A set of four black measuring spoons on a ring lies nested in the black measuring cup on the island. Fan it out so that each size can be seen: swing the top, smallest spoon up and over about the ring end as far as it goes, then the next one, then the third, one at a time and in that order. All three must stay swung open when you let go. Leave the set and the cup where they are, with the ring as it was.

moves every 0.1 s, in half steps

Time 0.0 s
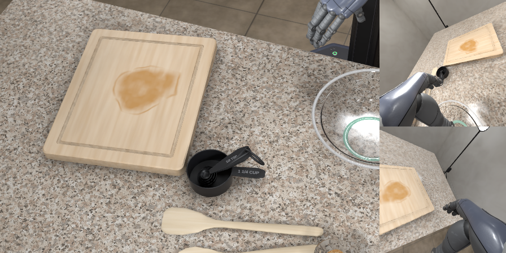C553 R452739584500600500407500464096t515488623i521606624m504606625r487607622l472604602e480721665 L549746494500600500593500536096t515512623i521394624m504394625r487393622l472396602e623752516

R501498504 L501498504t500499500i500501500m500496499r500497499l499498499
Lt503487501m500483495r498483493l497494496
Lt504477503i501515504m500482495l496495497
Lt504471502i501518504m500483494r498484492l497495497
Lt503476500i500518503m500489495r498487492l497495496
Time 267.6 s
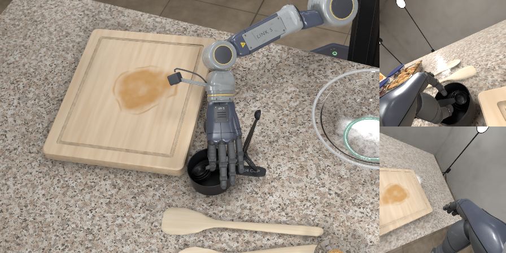C553 R452731584500600500407500464096t515488623i521606624m504606625r487607622l472604602e480713665 L478803452488596474490525596059t520472625i521433626m504361614r485366608l464380589e553762528

L502514501
L502512501
L501504502498500501500
hold
hold
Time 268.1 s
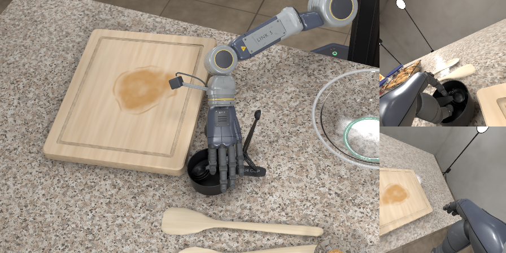C553 R452731584500600500407500464096t515488623i521606624m504606625r487607622l472604602e480714665 L478806452488595473491526596059t520472625i521433626m504361614r485366608l464380589e553763528

Lt500493500i501505500
Lt500492500i501504500
Lt500492500i500505500
Li500504500
Lt500492498i499506499
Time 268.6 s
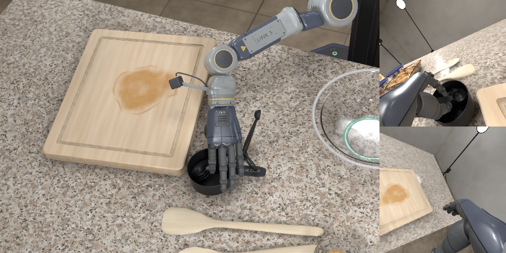C553 R452731584500600500407500464096t515488623i521606624m504606625r487607622l472604602e480714665 L478806452487595473491526596051t520465625i521437627m504361614r485366608l464380589e553763528

Lt499491498i499507498
hold
hold
Lt500494498
Lt500496498
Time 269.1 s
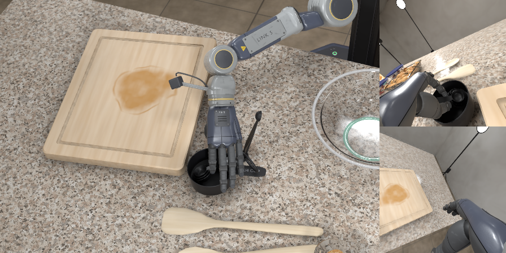C553 R452731584500600500407500464096t515488623i521606624m504606625r487607622l472604602e480714665 L478806452487595473491526596050t519464625i521437626m504361614r485366608l464380589e553763528

hold
hold
L499492504
L498484507
L496476507498498501500
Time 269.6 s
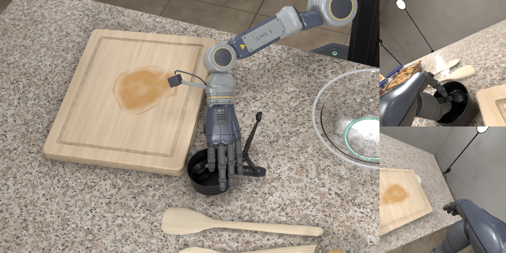C553 R452731584500600500407500464096t515488623i521606624m504606625r487607622l472604602e480714665 L477805452487595473491526596050t519465625i521437626m504361614r485366608l464380589e553763528

L496472507496496501500
L495470510496496501500
L496472509496494501500
L498474507496496501500e493486496
L502480506
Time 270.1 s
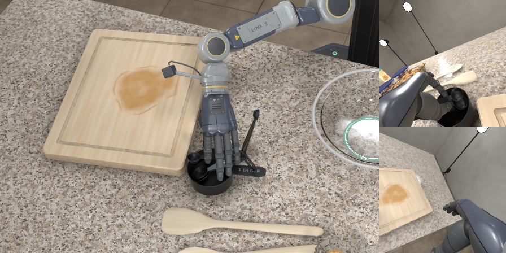C553 R452731584500600500407500464096t515488623i521606624m504606625r487607622l472604602e480714665 L476798453488594469487530595050t519465625i521438626m504361614r485366608l464380589e551761528

L504488505
hold
hold
hold
L504488505
L507478508
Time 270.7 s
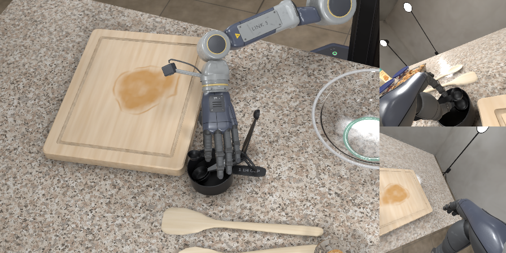C553 R452731584500600500407500464096t515488623i521606624m504606625r487607622l472604602e480714665 L476796454488594469487530595050t519465625i521438626m504361614r485366608l464380589e552761527

L509472510502500499500
L512468511
L516464512
L521464515502500499500
L527466515
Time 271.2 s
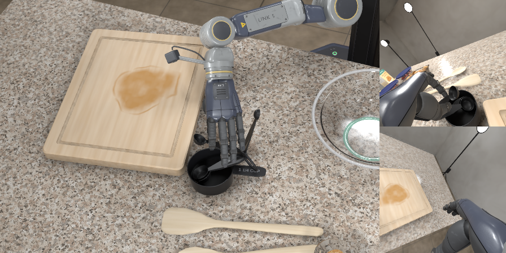C553 R452731584500600500407500464096t515488623i521606624m504606625r487607622l472604602e480714665 L479788456488595470487528595050t519465625i521438626m504361614r485366608l464380589e555762526

L531468514
L531472512501502504500
L532478510500504508500
L534484509499506517500
L531490508499508525500
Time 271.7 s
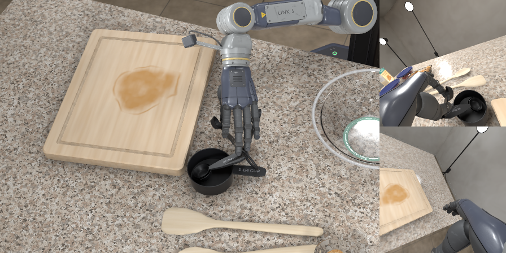C553 R452731584500600500407500464096t515488623i521606624m504606625r487607622l472604602e480714665 L487782459480594471488527595050t519465625i521438626m504361614r485366608l464380589e565768525

L526494505500508527500e550534508
L520494505498506521500
L512496505499502513500
hold
hold
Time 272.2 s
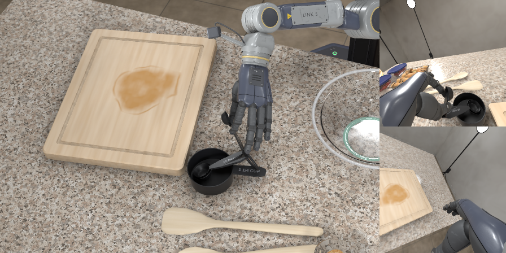C553 R452731584500600500407500464096t515488623i521606624m504606625r487607622l472604602e480714665 L491781459464589472487526596050t519465625i521438626m504361614r485366608l464380589e574774527

hold
hold
L507498502498502507500
L511498503496504514500
L512498505495504518500
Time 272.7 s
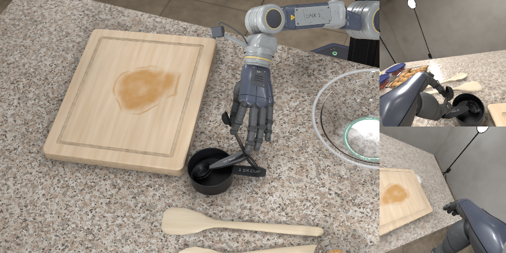C553 R452731584500600500407500464096t515488623i521606624m504606625r487607622l472604602e480714665 L492781459460587471487526596050t519465625i521438626m504361614r485366608l464380589e576776528

L510498505493504519500
L507500504493504519500
L507500504495504518500
L509500504495504518500
L511500503495504518500
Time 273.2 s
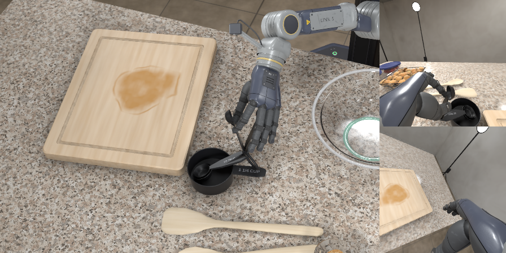C553 R452731584500600500407500464096t515488623i521606624m504606625r487607622l472604602e480713665 L493781460444577468486529595050t519465625i521438626m504361614r485366608l464380589e583783534

L513500502496504516500
L511500503499504513500
L507498504500502506500
hold
hold
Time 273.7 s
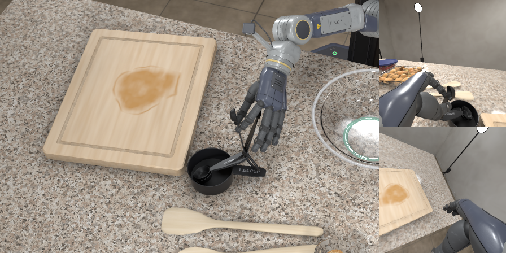C553 R452731584500600500407500464096t515488623i521606624m504606625r487607622l472604602e480714665 L495781460437571469486529595050t519465625i521438626m504361614r485366608l464380589e586786538

hold
hold
hold
L499498502
L495498504
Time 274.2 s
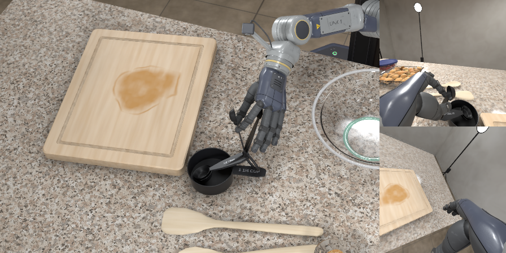C553 R452731584500600500407500464096t515488623i521606624m504606625r487607622l472604602e480714665 L494781460437571469486529595050t519465625i521438626m504361614r485366608l464380589e586786538

L492498502
L492498502
L495496504
L497496503
L499498502498500501500
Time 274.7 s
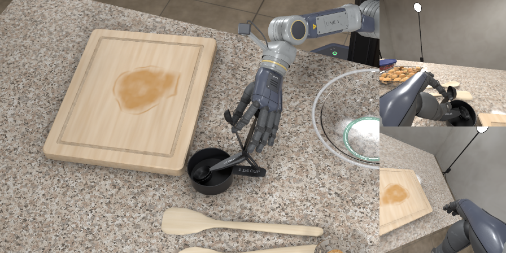C553 R452731584500600500407500464096t515488623i521606624m504606625r487607622l472604602e480714665 L492781460437571469486529595050t519465625i521438626m504361614r485366608l464380589e584785537

hold
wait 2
L501496502
hold
hold
L501496504
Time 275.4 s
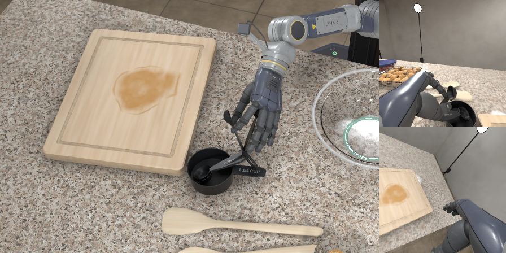C553 R452731584500600500407500464096t515488623i521606624m504606625r487607622l472604602e480714665 L492781460437571468486530594050t519465625i521438626m504361614r485366608l464380589e584786537

Le502494491
hold
hold
hold
L494498502502498491500
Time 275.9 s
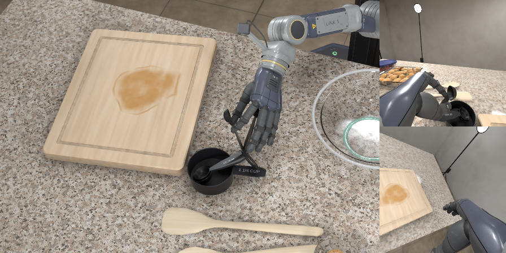C553 R452731584500600500407500464096t515488623i521606624m504606625r487607622l472604602e480714665 L492781460438571468486530594050t519465625i521438626m504361614r485366608l464380589e585785536

L486498502501496483500
L480498502500494479500
L479502500501494475500
L479500500501494475500
L482500501500494479500
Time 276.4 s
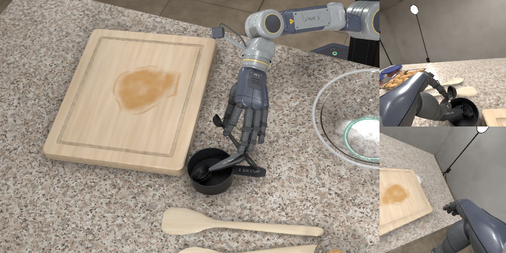C553 R452731584500600500407500464096t515488623i521606624m504606625r487607622l472604602e480714665 L487782459456583466487531594050t519465625i521438626m504361614r485366608l464380589e576778530

L486502502501494483500
L490500503500496485500
L495498504500498492500
hold
hold
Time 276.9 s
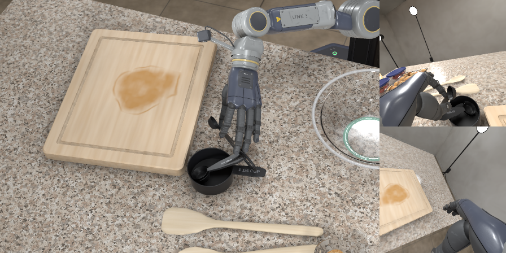C553 R452731584500600500407500464096t515488623i521606624m504606625r487607622l472604602e480714665 L485783459464587466487532594050t519465625i521438626m504361614r485366608l464380589e571774528

L502496501
hold
L506494505
L510492505
L516492506499500502500
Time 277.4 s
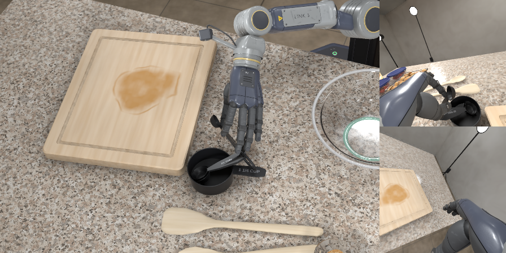C553 R452731584500600500407500464096t515488623i521606624m504606625r487607622l472604602e480714665 L487782459464587466487532594050t519465625i521438626m504361614r485366608l464380589e571775528

L519490507499502504500
L523492506500502508500
L524494505499504513500
L524494505499506517500
L524496505498506523500e539526520
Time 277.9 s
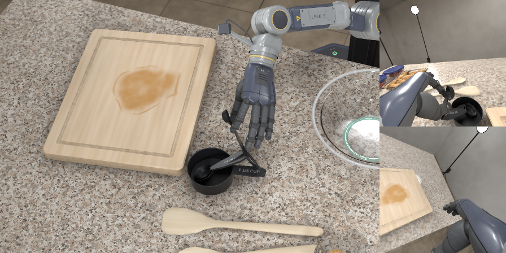C553 R452731584500600500407500464096t515488623i521606624m504606625r487607622l472604602e480714665 L492780460453581467487531594050t519465625i521438626m504361614r485366608l464380589e578780531

L524498504497508526500
L524502504498508528500
L524504504498508528500
L522504504497508526500
L520502503498506521500
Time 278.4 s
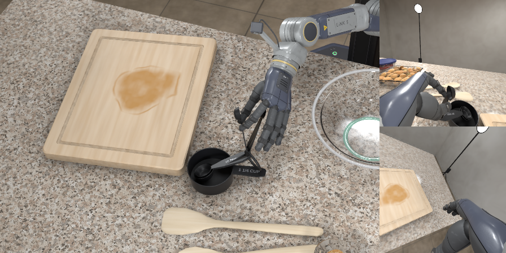C553 R452731584500600500407500464096t515488623i521606624m504606625r487607622l472604602e480714665 L497781461432566469486530594050t519465625i521438626m504361614r485366608l464380589e588788540

L517502501499504519500
L513502502499504517500
L509502504498504513500
L505500503
hold
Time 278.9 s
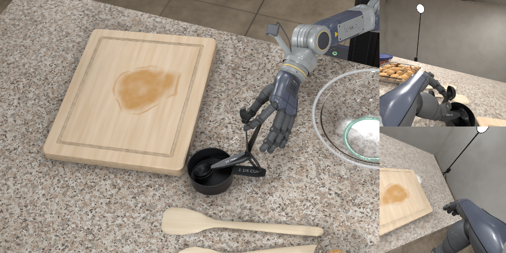C553 R452731584500600500407500464096t515488623i521606624m504606625r487607622l472604602e480714665 L499781461424558471486529595050t519465625i521438626m504361614r485366608l464380589e592791546

hold
hold
L499496502
L495492504501500502500
L497494503500502506500
